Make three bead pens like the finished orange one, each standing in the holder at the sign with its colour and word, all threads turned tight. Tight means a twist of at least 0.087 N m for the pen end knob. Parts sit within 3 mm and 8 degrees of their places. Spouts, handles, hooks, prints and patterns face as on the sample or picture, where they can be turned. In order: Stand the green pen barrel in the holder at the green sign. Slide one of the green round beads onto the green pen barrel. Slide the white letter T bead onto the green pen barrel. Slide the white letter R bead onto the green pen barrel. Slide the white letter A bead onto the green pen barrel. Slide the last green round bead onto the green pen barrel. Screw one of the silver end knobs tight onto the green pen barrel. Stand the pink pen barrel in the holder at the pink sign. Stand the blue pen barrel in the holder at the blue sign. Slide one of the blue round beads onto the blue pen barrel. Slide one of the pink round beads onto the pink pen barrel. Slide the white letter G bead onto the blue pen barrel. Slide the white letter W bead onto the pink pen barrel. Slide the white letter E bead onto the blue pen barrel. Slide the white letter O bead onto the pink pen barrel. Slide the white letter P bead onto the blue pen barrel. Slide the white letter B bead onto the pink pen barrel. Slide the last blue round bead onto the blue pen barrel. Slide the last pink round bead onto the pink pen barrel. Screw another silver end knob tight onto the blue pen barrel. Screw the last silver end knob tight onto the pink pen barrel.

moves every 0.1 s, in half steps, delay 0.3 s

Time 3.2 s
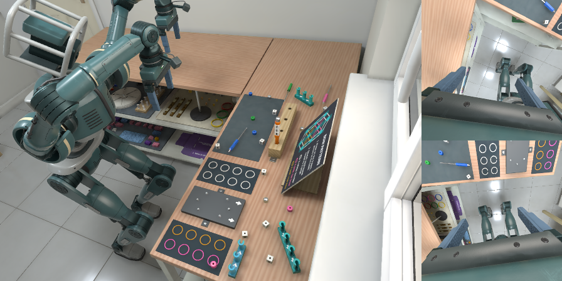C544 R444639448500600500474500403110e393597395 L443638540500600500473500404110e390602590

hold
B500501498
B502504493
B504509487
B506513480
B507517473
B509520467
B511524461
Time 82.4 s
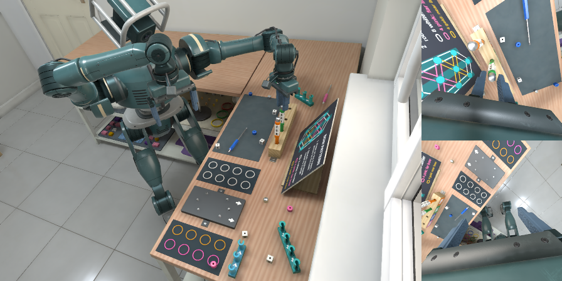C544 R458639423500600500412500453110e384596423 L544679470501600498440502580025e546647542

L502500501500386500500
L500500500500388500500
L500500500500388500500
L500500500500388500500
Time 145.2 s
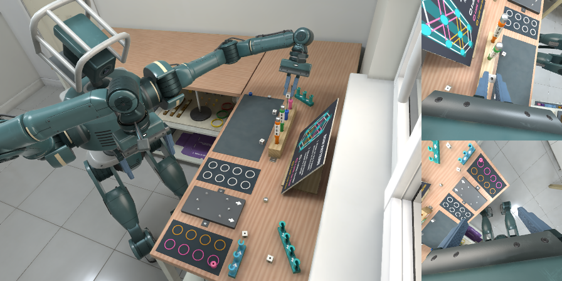C544 R445639376500600500420500440110e372597365 L553678486471586457409490541015e501650535

hold
L496514498505500487500
L495530497508500477500e475522526
L495548497506500480500
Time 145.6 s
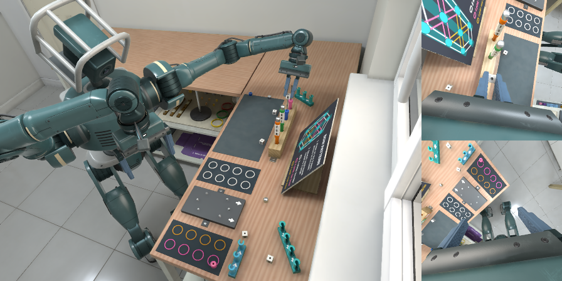C544 R445639376500600500420500440110e372597365 L553679486473587458409491541015e500651535

L496560498
L498558499
L500542500500500500515
L500520500
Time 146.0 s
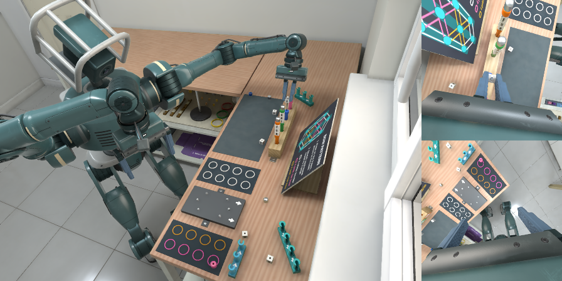C544 R445639377500600500420500440110e372597365 L552687485484591462409501541015e496654540

hold
L500500500
hold
hold
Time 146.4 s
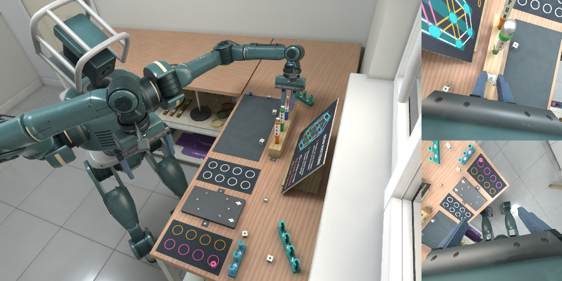C544 R445639376500600500420500440110e372597365 L552695485484591462409501541030e495654541

L500476500503494499500
L500450496503486499500
L498428490505472498500
L498416483508458497500
L487422464510450498500
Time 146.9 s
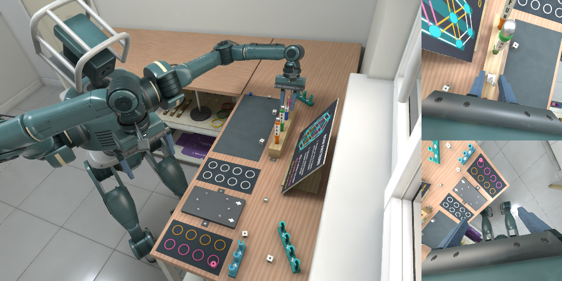C544 R445639377500600500420500440110e372597365 L552691485485592463407501538030e495654541

L475440444510448498500
L463462424511450501500
L457480414510452503500
L453492408508454502500
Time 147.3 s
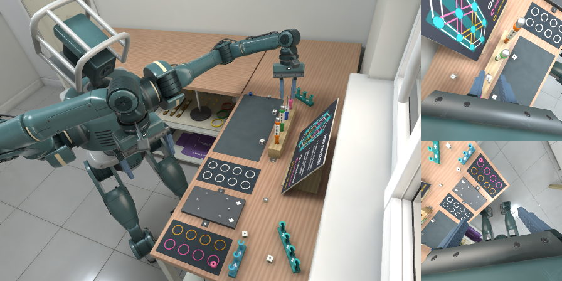C544 R445639377500600500420500440110e372597365 L550675479498594465400501507030e496653540

L451498404508456502500
L449502403507458504500
L448504405504460505500
L449508403504462505500e538468432
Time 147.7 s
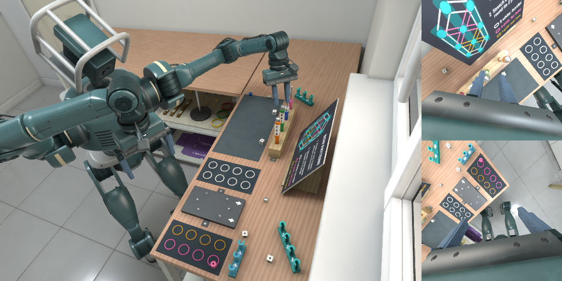C544 R445639377500600500420500440110e372597365 L541671461508596474404501473030e502649533

L447510402506462505500e537462420
L447512402506462505500e535464412
L449514403504462505500e529470405
L450516402503462506500e523468395
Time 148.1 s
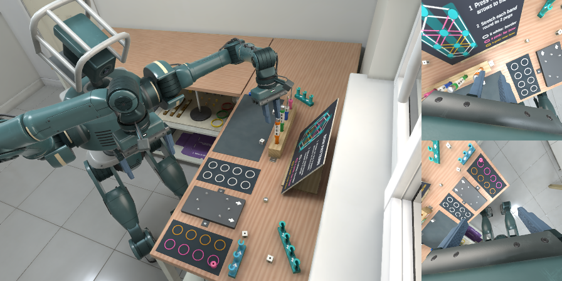C544 R445639377500600500420500440110e372597365 L531672443512597480414500449030e509644522

L452518403503462506500e515470393
L452520403503462506500
L452524403503462506500
L452530403503462506500
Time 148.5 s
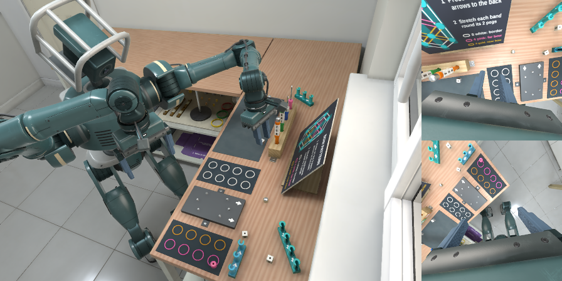C544 R445639377500600500420500440110e372597365 L518676419512599489434500425030e516635496

L456534407501464507500
L459540406501462507500
L464548409501462507500e474508403
L470560415501462507500
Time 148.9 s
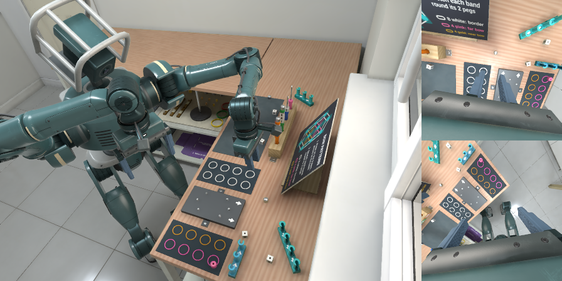C544 R445639376500600500420500440110e372597365 L508681398509599496457500410030e515634472

L480570422499464506500
L486578427499466506500
L490580436499468506500
L495566450499474506500
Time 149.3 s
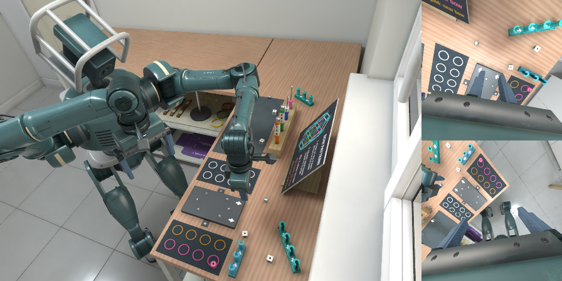C544 R445639376500600500420500440110e372597365 L500693379504600499484500401030e509638452

L499544468498482504500
L499522484
hold
hold
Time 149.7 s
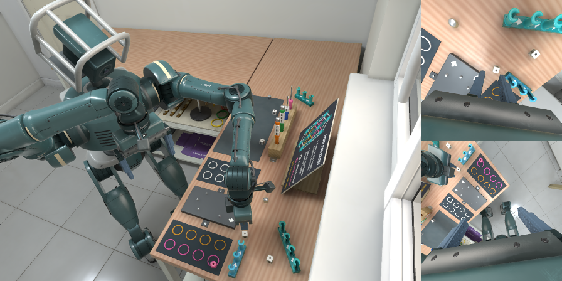C544 R445639376500600500420500440110e372597365 L498708366499600500506500400030e503646441

hold
hold
L501520498500508500500
L501540498500514500500e497514496
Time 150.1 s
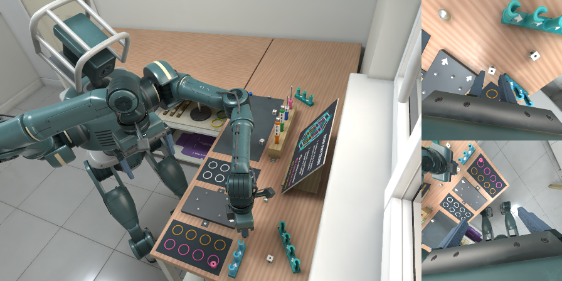C544 R445639377500600500420500440110e372597365 L498709365499600499508499400030e503647440

L500548500500512500500
L500538500500506500500
L500522500
hold
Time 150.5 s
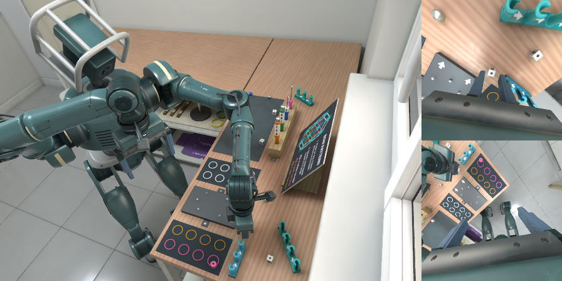C544 R445639376500600500420500440110e372597365 L498715365499600499502499400030e502649440

hold
L500500500500500500470
hold
hold
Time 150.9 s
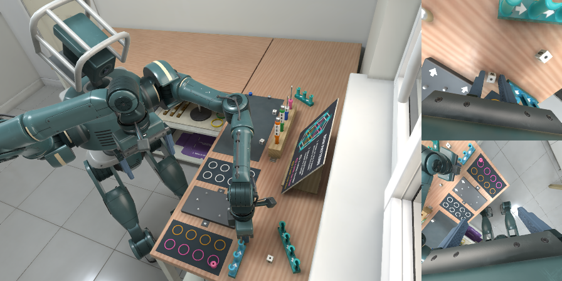C544 R445639377500600500420500440110e371597365 L498719365499600499500499400030e502651439

hold
hold
hold
hold
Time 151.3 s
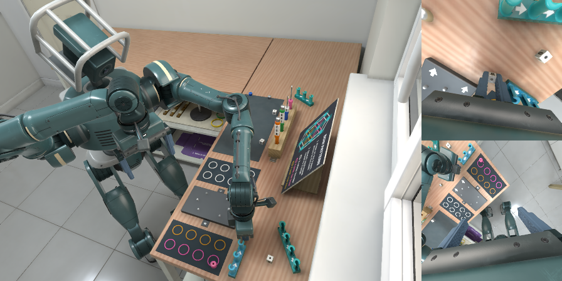C544 R445639376500600500420500440110e371597365 L498719365499600499500499400016e502651439

hold
L501478507
L505456516498502499500
L515436540498506499500
L524428562499508497500
L528424576499508497500e540454579
L528424580498508499500e535456584
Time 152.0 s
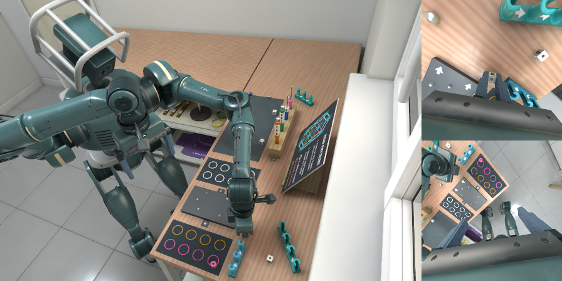C544 R445639376500600500420500440110e371597365 L499713368500600498499498400016e506647445

L529426583498510499500
L531430584498510499500
L533436587499510497500
L537442589499508497500
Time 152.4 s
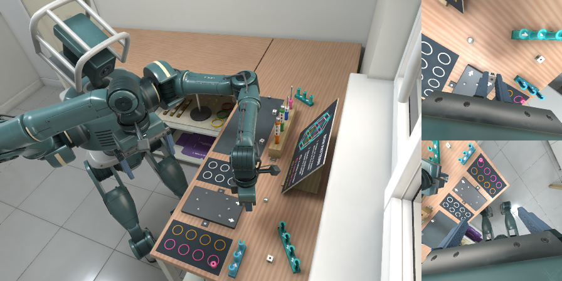C544 R445639376500600501420500440110e372597365 L505696384501600496493496400016e514638463

L540450593499508497500
L543456595498510499500
L545462596498510499500e497500597
L547468597498508499500
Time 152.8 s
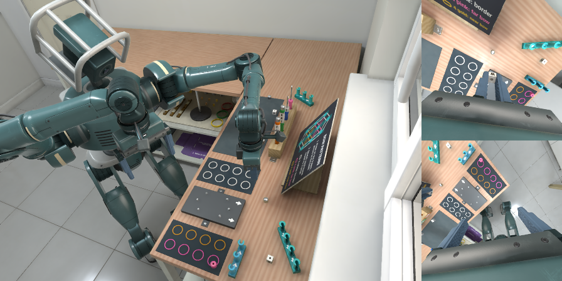C544 R445639377500600501420500440110e371597365 L512683403503600494486495401016e517636483

L550472598499508497500
L552478599499508497500
L550484598498508499500
L550486598498508499500
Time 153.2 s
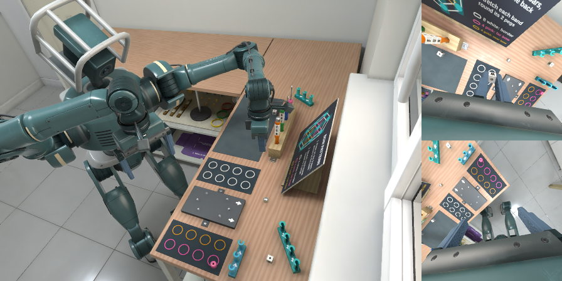C544 R445639376500600501420500440110e372597365 L521676421504600492479493402016e516636499

L552488599498508499500
L554490600499508497500
L554494600499508497500
L551496597498508499500
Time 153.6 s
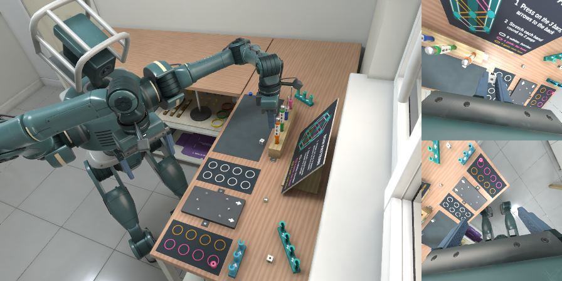C544 R445639377500600500420500440110e372597365 L532672442505599490473491404016e511642517

L552498599498508499500
L552500599499506497500
L551506601499506497500
L550510598498506499500e479518523
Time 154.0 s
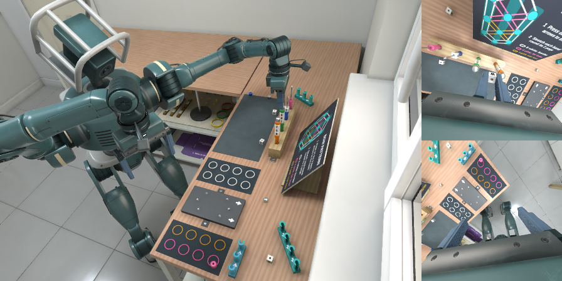C544 R445639376500600500420500440110e372597365 L545670466505599487467490406016e504648531

L549514596498506499500e485516517
L548516590499506497500e489512512
L537514571499506497500
L525510547
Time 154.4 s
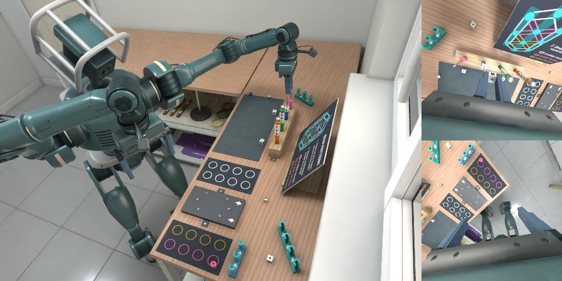C544 R445639376500600500420500440110e372597365 L556672488506599485462488408016e499652537

L513506523
L503502506
hold
hold
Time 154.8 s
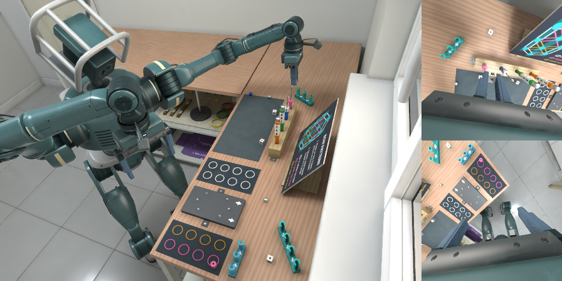C544 R445639377500600500420500440110e372597365 L563674501506599484459488410016e498653538

L497500501
L494502503
L493504505
L491504504
L491504504
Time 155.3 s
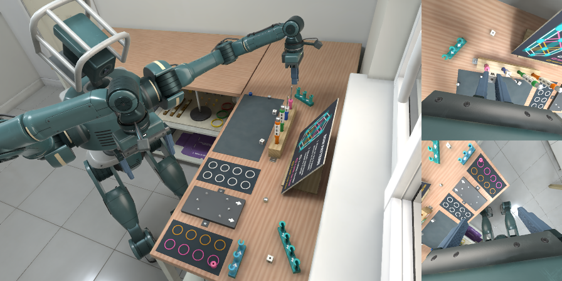C544 R445639376500600500420500440110e372597365 L563674502507599484459488409016e497653539

L492504507
L495506504
L497508501
L500510500
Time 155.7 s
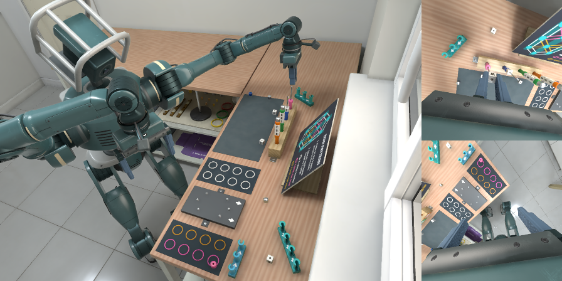C544 R445639376500600500420500440110e372597365 L561675503507599484459488409016e496654540

L500508500
L500506500
L500506500
L498506504
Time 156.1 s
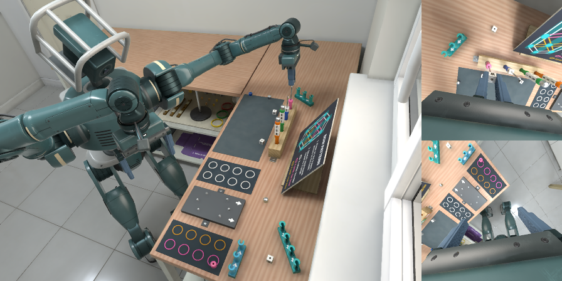C544 R445639376500600500420500440110e372597365 L560677503506599484459488409016e495654541

L495504504
L495506504
L499506502
L500508500504500502500
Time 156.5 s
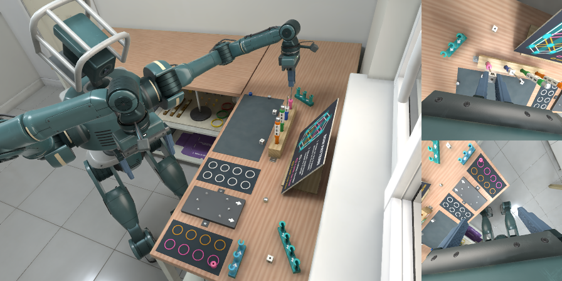C544 R445639376500600500420500440110e372597365 L560678504507599484459488409016e494655542

L500508500507500504500
hold
hold
hold
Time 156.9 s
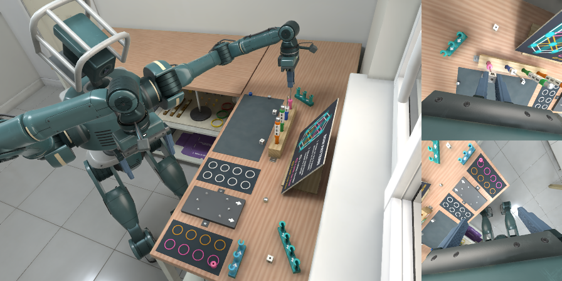C544 R445639377500600500420500440110e372597365 L560680504506599486459489409016e494655542

L501514498512502504500
L503530495523502508500
L501548494519500507500
L500560496
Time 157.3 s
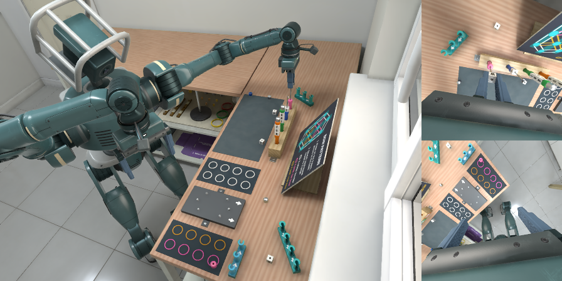C544 R445639377500600500420500440110e372597365 L560680504505599488459491409016e495654541

L500554500502500501500
L502540501500500500514
L501522498
hold
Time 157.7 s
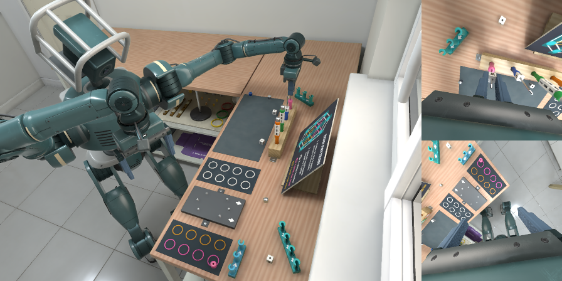C544 R445639376500600500420500440110e372597365 L560690503500600499459499409016e496653540

hold
hold
hold
L482492509e487512511
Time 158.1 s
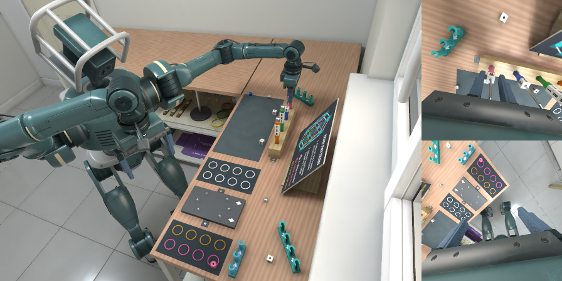C544 R445639377500600500420500440110e372597365 L560695503500600499459499409030e496653540

L461488514e475520523
L443494502501504498500e467522528
L433502481500510500500
L428506456500516500500
L425510436500520500500
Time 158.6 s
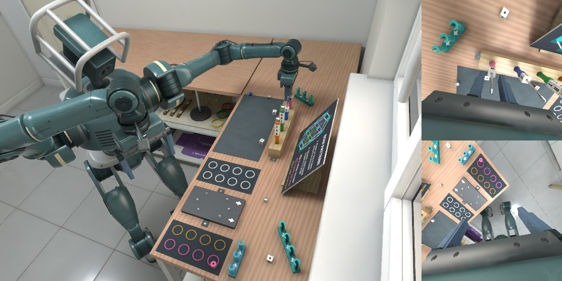C544 R445639377500600500420500440110e372597365 L554694505501600499459499409030e491656545

L428512426499522502500
L430514423499522502500e508502493
L436520419499520502500e520496483
L446528418499518502500e527490478
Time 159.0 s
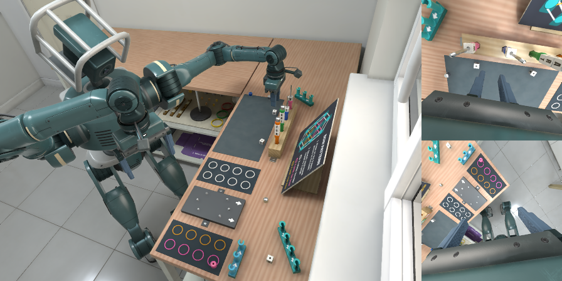C544 R445639376500600500420500440110e372597365 L539695494501600499448500415030e488657547

L463542420500512500500
L482548425500506500500
L494544443
L500530462
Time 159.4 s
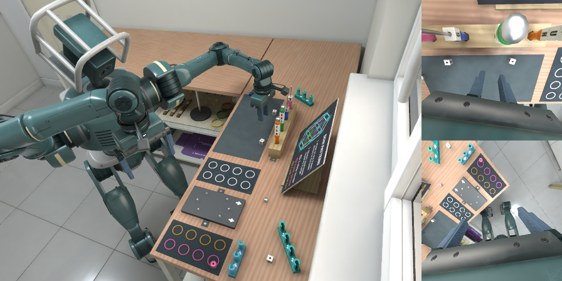C544 R445639377500600500420500440110e372597365 L526700477501600499436500423030e493655543

L501516480
hold
hold
hold
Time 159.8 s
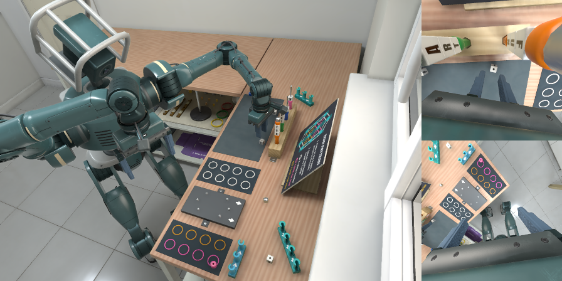C544 R445639377500600500420500440110e372597365 L524709466500600500435500424030e499652537

L500498500500502500500
L500502500
L502520501
L502540501498500499500
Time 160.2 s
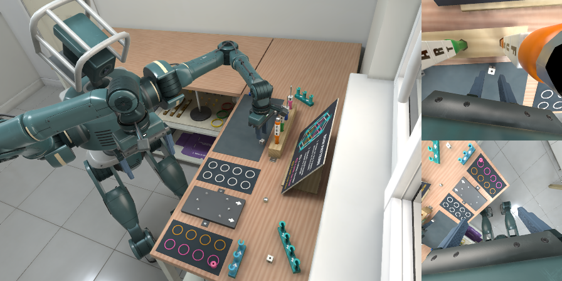C544 R445639376500600500420500440110e372597365 L525709466500600499435500424030e499652537

L502544501
L499538502
L500522500
hold
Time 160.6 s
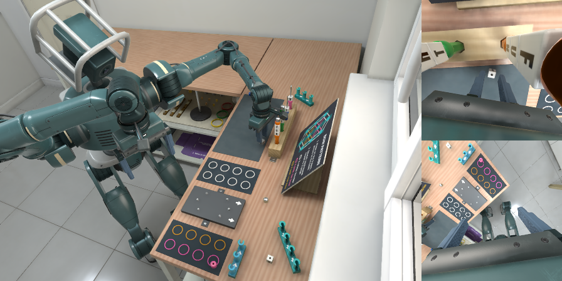C544 R445639376500600500420500440110e372597365 L525715466500600499435499424030e499652537

hold
L500500500500500500470
hold
hold
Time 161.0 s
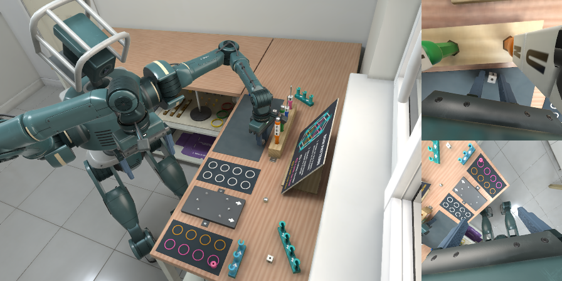C544 R445639376500600500420500440110e372597365 L525718466500600499435499424030e499652536

hold
hold
hold
hold
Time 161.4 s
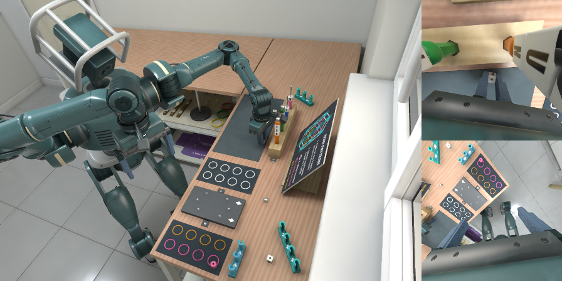C544 R445639376500600500420500440110e372597365 L525718466500600499435499424016e499652536

hold
L499478502500498500500
L501452503
L503424511497496501500
L505406516496494500500e485512515
L507396522496492500500e487516511
L512396524496490500500
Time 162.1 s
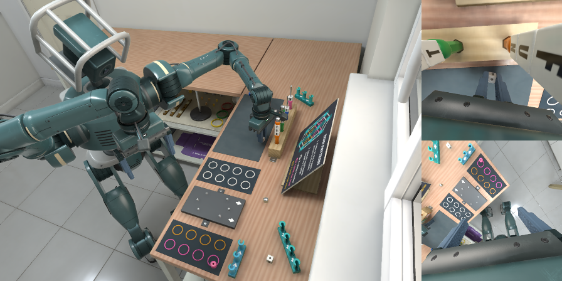C544 R445639376500600500420500440110e372597365 L525711466501600498435499424016e498652538

L525400529496488500500
L539410534494486499500
L561428539492484498500
L577450542492482498500
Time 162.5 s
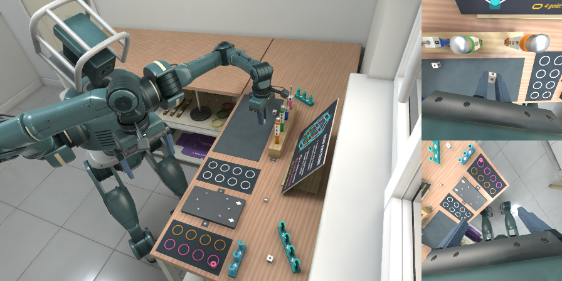C544 R445639377500600500420500440110e372597365 L527692471501600495440496420016e496654540

L589470542492482498500
L589484537493482496500
L574496527493486496500
L551504515496490495500
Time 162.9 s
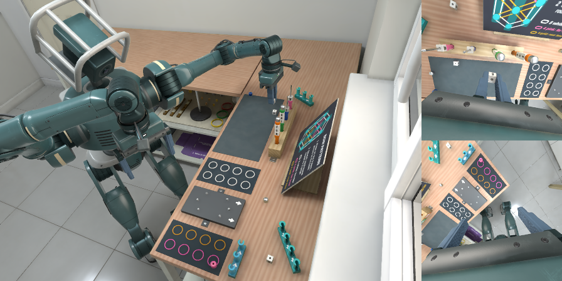C544 R445639377500600500420500440110e371597365 L541675480503599488451491413016e497653539

L529506506
hold
hold
L500500500
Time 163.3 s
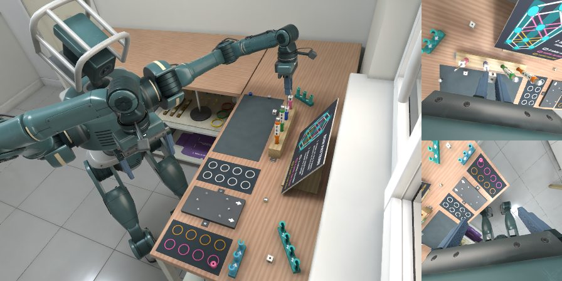C544 R445639377500600500420500440110e371597365 L555674485506599484459488410016e499651537

L499500502
L496502503
L493504505
L493506505e496510503
L491506504
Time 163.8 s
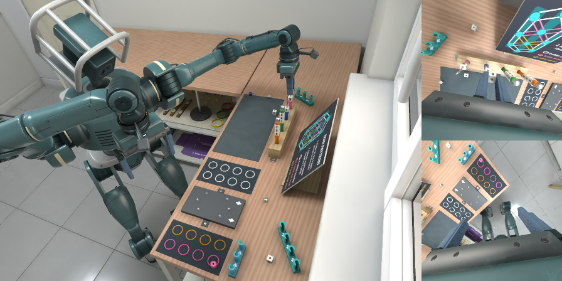C544 R445639376500600500420500440110e372597365 L555674485507599484459488410016e499652537

L491504504
L495506504
L499508502
L500510500
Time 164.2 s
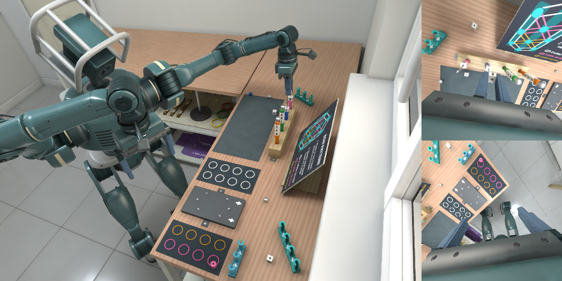C544 R445639376500600500420500440110e372597365 L554675486507599484459488410016e498653538

L500508500
L500506500
L499504502
L495504504
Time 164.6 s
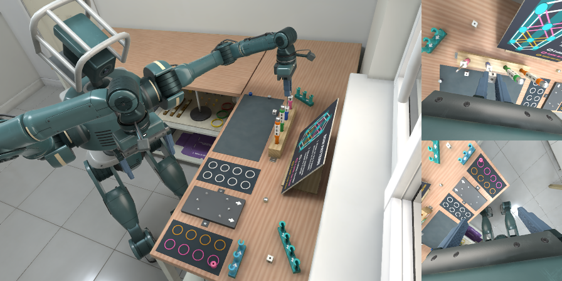C544 R445639376500600500420500440110e372597365 L553677487507599484459488410016e497654539

L495506506
L495506504
L496506503
L499508502504500502500
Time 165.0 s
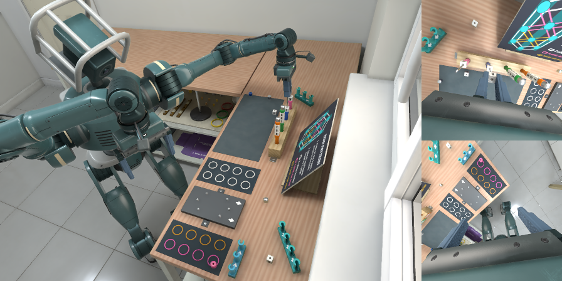C544 R445639376500600500420500440110e372597365 L553678487507599484459488410016e496654540

L500508500507500504500
L500506500
hold
hold
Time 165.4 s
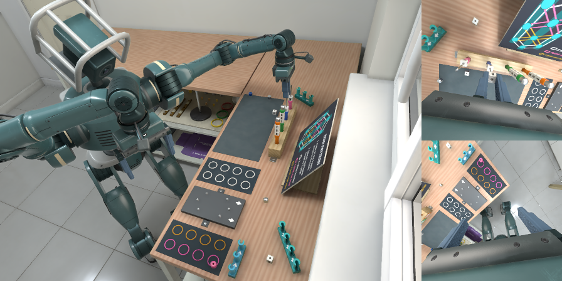C544 R445639377500600500420500440110e372597365 L552680488506599486459489409016e496654540

hold
L502508496512500504500
L501520494520500508500
L501536494519502507500
